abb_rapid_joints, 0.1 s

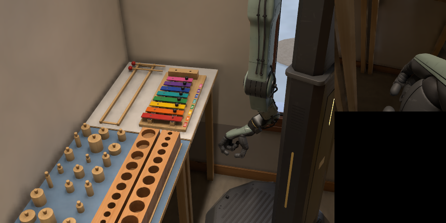R joints 77 -8 50 41 -71 -104, 222 -40 505, -6 41 -91, 98 19 2, 12, tips 22 35 128, 24 78 130, 8 52 90, -13 48 80. Torso joints 675. Base. Camera -510 1148 1814, 54 -59 -60, -77 -63 -8
MoveAbsJ [77.2,-7.9,49.5,41.4,-70.9,-104.5], vmax, fine, tool0;
g_MoveTo 11.7;
Set_thumb [22.2,34.5,128.4];
Set_index [23.6,78.1,130.3];
Set_middle [7.7,52.4,90.0];
Set_ring [-13.5,48.3,80.1];
Set_torso [675.3];
Set_base [0.0,0.0,0.0];

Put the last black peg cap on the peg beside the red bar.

MoveAbsJ [77.3,-8.3,50.7,41.2,-71.4,-104.0], vmax, fine, tool0;
Set_thumb [21.8,34.0,128.9];
Set_index [23.2,77.6,130.5];
Set_middle [7.7,51.8,89.6];
Set_ring [-13.4,48.3,80.2];
Set_torso [649.7];
Set_base [0.2,0.0,0.0];
